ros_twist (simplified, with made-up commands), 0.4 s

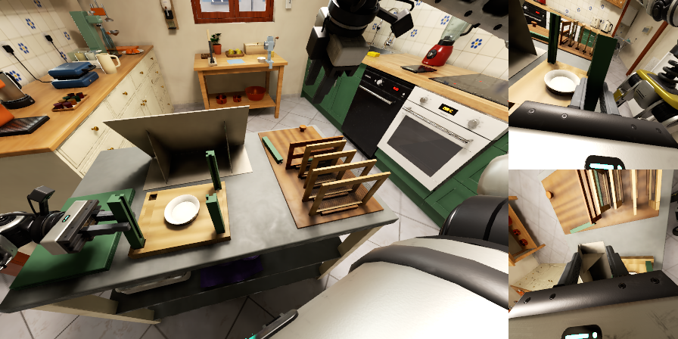R 407 -332 364, 36 -11 -93, -88 27 -38, 46. L 424 150 133, -28 -95 -14, -96 26 14, 23. Base. Head -26 45. Camera 113 -36 507, 63 -31 -71, -44 -90 0

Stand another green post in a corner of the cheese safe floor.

right_twist: {linear: {x: 0.000, y: 0.000, z: 0.000}, angular: {x: 0.00, y: 0.00, z: 0.00}}
right_gripper: {position: 0.046}
left_twist: {linear: {x: 0.003, y: -0.001, z: -0.006}, angular: {x: -0.06, y: -0.02, z: 0.00}}
left_gripper: {position: 0.000}
cmd_vel: {linear: {x: 0.000, y: 0.000}, angular: {z: 0.000}}
head: {pan: 0.00, tilt: 0.00}
